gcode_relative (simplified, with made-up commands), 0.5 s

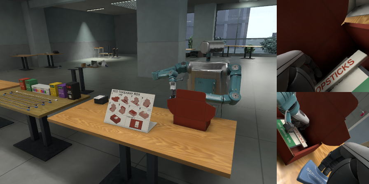R 454 -194 918, -1 0 -100, 94 34 -1, 34, tips 15 21 124, 21 70 125, 4 70 125. L 585 21 782, 15 0 -99, -99 -2 -15, 22, tips 16 -21 106, 17 -72 107, 6 -43 70. Base. Camera 1921 441 1451, -78 -55 -29, -56 82 -3

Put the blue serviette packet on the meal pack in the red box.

T1 G91 G1 X0.0 Y0.0 Z0.0 A0.0 B0.0 C0.0 S31.9
T2 G91 G1 X-0.2 Y-0.5 Z11.3 A0.0 B0.0 C0.0 S24.9
T2 M100 (thumb) 2.0 0.1 0.3
T2 M100 (middle) 0.0 -0.4 2.1
